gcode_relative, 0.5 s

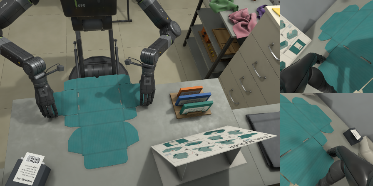R 527 -222 820, -9 -2 -100, 98 18 -9, 96, tips 15 -12 123, 21 106 124, 4 106 125, -13 107 122, -28 104 102. L 517 228 820, -10 2 -100, -98 16 10, 96, tips 15 12 123, 21 -106 124, 4 -106 125, -13 -107 122, -28 -104 102. Base. Camera 1074 31 1800, -49 16 -86, 16 98 9

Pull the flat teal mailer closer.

T1 G91 G1 X-12.7 Y-0.3 Z-0.1
T1 M100 (middle) 0.9 0.7 -0.9
T2 G91 G1 X-9.7 Y-0.3 Z0.1
